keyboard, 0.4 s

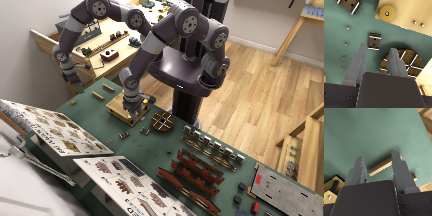R -461 636 665, 1 100 0, -49 1 87, 42. L -119 616 468, 0 100 0, 47 -1 88, 34. Base. Camera 1508, 1 77 64, 100 -1 0

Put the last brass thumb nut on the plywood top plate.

R> a60 f35 s7 q16
